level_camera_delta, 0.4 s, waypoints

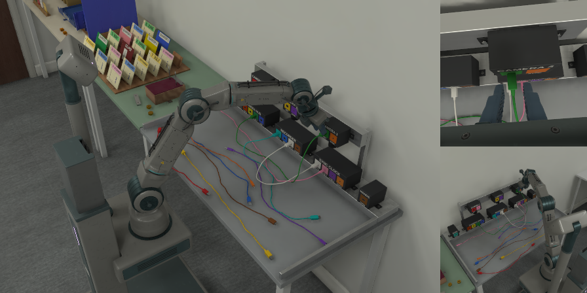R 340 1029 1411, 42 87 25, 54 -1 -84, 25. Base. Camera 1279, -1 62 79, 100 2 0

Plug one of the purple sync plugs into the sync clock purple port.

R480492448500522500501 B500500500
